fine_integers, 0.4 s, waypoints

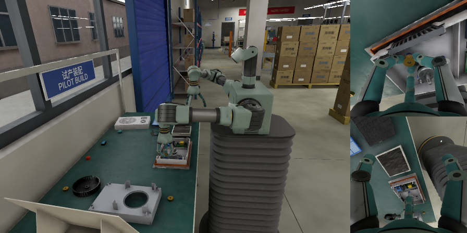R 325 -344 1044, 1 1 -100, -63 78 0, 142, tips 0 -82 147, 71 41 146, -71 41 146. L 477 21 856, 1 0 -100, 8 -100 0, 18, tips 0 18 146, 9 -12 146, -18 -3 146. Base. Camera 257 1143 1545, 13 -92 -36, -99 -12 -3
32452,-34413,104376,-10464,29549,51,14210,0,-8192,14669,7097,4099,14626,-7131,4121,14628,47711,2110,85647,-31360,-1261,-85,1809,0,1773,14620,912,-1233,14586,-1782,-298,14593,0,0,0

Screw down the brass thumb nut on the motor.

32479,-34376,104378,-10466,29549,45,14210,0,-8201,14630,7114,4116,14621,-7117,4125,14636,47734,2129,85648,-31376,-1535,43,0,0,1230,14322,364,-627,14186,-819,-93,14148,0,8,1
